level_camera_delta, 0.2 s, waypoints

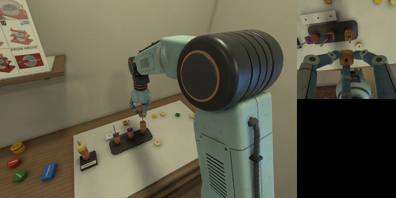R -34 450 470, 0 100 1, 98 0 -19, 29, tips 0 -23 146, 19 12 146, -18 10 146. Base. Camera 695, 0 61 79, 100 0 0

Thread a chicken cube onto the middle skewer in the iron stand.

R455483491499491500485t500508497i490493495m509495496 B500500500
